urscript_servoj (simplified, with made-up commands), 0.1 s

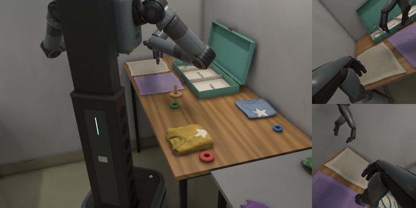R joints 3 48 -46 131 5 -60 44, 452 -104 120, 11 4 -99, 92 38 11, 52, tips 17 13 123, 27 81 125, 6 81 124, -16 82 121. L joints 13 40 -27 114 46 -65 -6, 532 151 117, 0 0 -100, -70 72 0, 51, tips 17 -13 123, 27 -81 125, 6 -81 125, -16 -81 121. Torso joints 721. Base. Camera -1123 -586 725, 83 27 -48, 28 -96 -5
right: servoj([0.0561, 0.8301, -0.7988, 2.2790, 0.0887, -1.0466, 0.7598])
right: rq_move(117)
right: set_thumb([0.017, 0.013, 0.123])
right: set_index([0.027, 0.081, 0.125])
right: set_middle([0.006, 0.081, 0.124])
right: set_ring([-0.016, 0.082, 0.121])
left: servoj([0.2230, 0.6936, -0.4718, 1.9848, 0.8108, -1.1412, -0.1089])
left: rq_move(119)
left: set_thumb([0.017, -0.013, 0.123])
left: set_index([0.027, -0.081, 0.125])
left: set_middle([0.006, -0.081, 0.125])
left: set_ring([-0.016, -0.081, 0.121])
set_torso([0.721])
set_base([0.000, 0.000, 0.0000])

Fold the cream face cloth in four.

right: servoj([0.1383, 0.8141, -0.7939, 2.2083, 0.1757, -1.0432, 0.7195])
right: rq_move(115)
right: set_thumb([0.017, 0.012, 0.123])
right: set_ring([-0.016, 0.081, 0.121])
left: servoj([0.2043, 0.6378, -0.4963, 1.9909, 0.6434, -1.1473, 0.0627])
left: set_index([0.026, -0.081, 0.125])
left: set_ring([-0.015, -0.081, 0.121])
set_base([0.000, 0.000, 0.0002])
